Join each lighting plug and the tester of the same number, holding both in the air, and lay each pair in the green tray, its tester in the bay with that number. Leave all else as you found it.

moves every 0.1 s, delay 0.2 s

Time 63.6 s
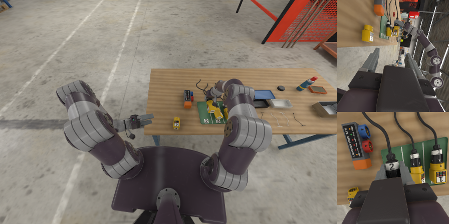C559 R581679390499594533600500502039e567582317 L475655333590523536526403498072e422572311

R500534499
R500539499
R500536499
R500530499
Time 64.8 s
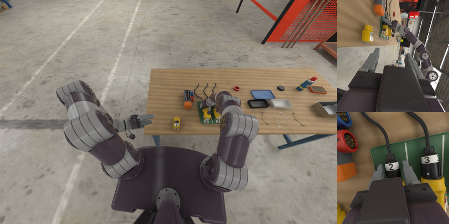C559 R581706390499594533600500502055e568603322 L475655333590523536526403498072e422572311

R500495497
R500489497
R500481495
R500474493
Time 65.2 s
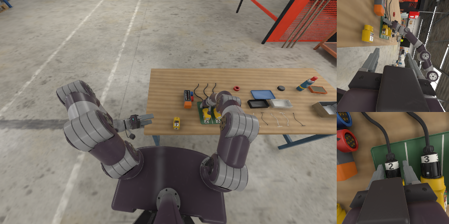C559 R581705389499594533600500502055e568602322 L475655333590523536526403498072e422572311

R501466492e499475488
R501461492e498471488 Le500500499
R500463493
R500469495
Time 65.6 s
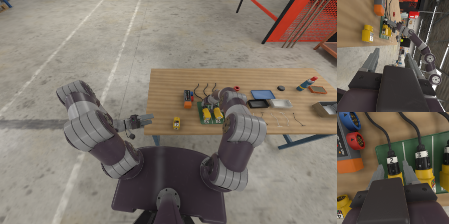C559 R581693387499594534600500502055e568593318 L475655333590523536526403498072e422573311

R500479497
R500486499 L500499499
R501493499
hold
